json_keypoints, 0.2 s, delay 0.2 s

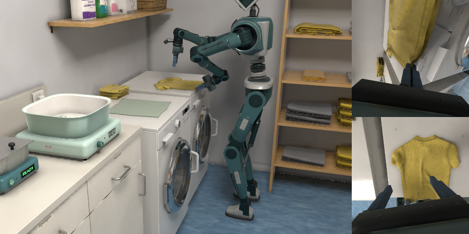R 541 -44 176, 13 2 -99, 17 -99 1, 99. L 375 -15 12, 87 -1 -50, -50 2 -87, 3. Base. Camera -183 2545 703, 25 -91 -32, -96 -27 0
{"right": {"points": [525.3, -45.9, 295.4, 531.1, 14.5, 176.0, 550.8, -102.8, 176.8]}, "left": {"points": [271.0, -14.5, 72.0, 369.3, -15.0, 2.2, 380.6, -15.3, 21.7]}, "base": [0.0, 0.0, 0.000]}

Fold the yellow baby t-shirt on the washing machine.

{"right": {"points": [529.0, -17.2, 261.5, 550.7, 30.5, 143.8, 564.2, -62.4, 146.0]}, "left": {"points": [271.2, -14.3, 72.1, 370.0, -14.7, 3.3, 380.0, -15.1, 20.6]}}
